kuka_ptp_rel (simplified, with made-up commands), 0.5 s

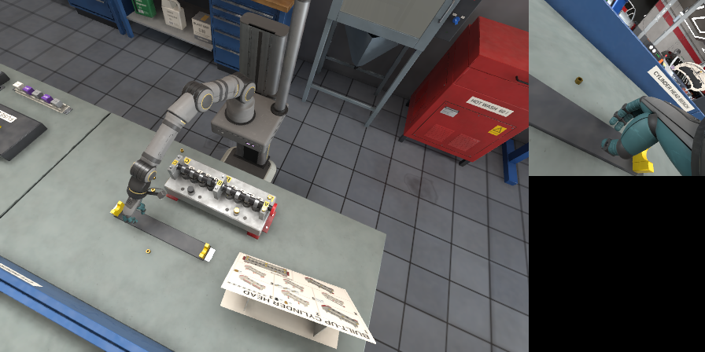R joints 14 57 7 58 -16 28 13, 688 -112 50, 0 0 -100, 97 -24 0, 24, tips 13 21 104, 20 58 105, 5 58 105. Torso joints 562. Base. Camera 823 364 990, -47 -11 -87, -41 91 10

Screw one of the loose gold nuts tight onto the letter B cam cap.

PTP_REL {A1 0.27, A2 -0.24, A3 0.15, A4 0.36, A5 0.08, A6 -0.17, A7 -0.19}
GRIP(23.7)
SET_base({forward 56.6, left 98.8, turn_left 0.00})
